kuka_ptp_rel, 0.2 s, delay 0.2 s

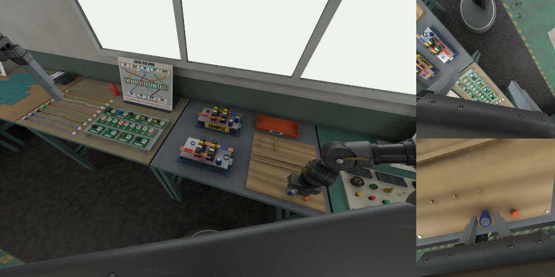R joints 75 72 -122 125 -52 -29 -20, 278 -428 860, 0 0 -100, -43 -90 0, 36. L joints 160 37 -129 115 -81 51 165, 400 320 1362, 0 0 -100, -22 98 0, 110. Torso joints 845. Base. Camera 124 -11 1533, 61 -8 -79, -14 -99 0

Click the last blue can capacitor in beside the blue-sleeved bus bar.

R: GRIP(0.5)
